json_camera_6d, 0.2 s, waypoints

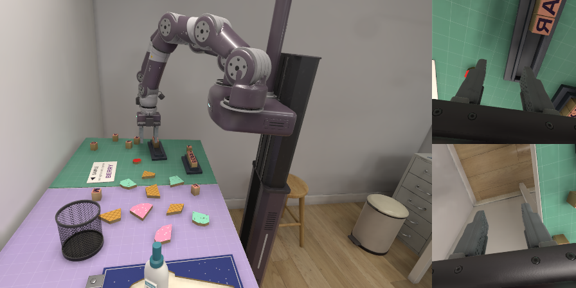R -386 -140 1255, -11 91 39, 15 41 -90, 49. L -301 -19 1023, -11 91 39, 93 -4 36, 49. Base. Camera 1392, 11 -91 -39
{"right": {"position": [-0.386, -0.140, 1.255], "rotation": [0.983, 0.038, 0.179, 0.149, 0.406, -0.902], "gripper": 0.049}, "left": {"position": [-0.301, -0.019, 1.023], "rotation": [-0.347, -0.403, 0.847, 0.931, -0.041, 0.362], "gripper": 0.049}, "base": [0.000, 0.000, 0.000]}

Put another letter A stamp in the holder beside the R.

{"right": {"position": [-0.420, -0.126, 1.218], "rotation": [0.985, 0.045, 0.166, 0.135, 0.400, -0.907], "gripper": 0.049}, "left": {"position": [-0.313, -0.001, 0.972], "rotation": [-0.355, -0.397, 0.846, 0.928, -0.042, 0.370], "gripper": 0.049}, "base": [0.000, 0.000, 0.000]}
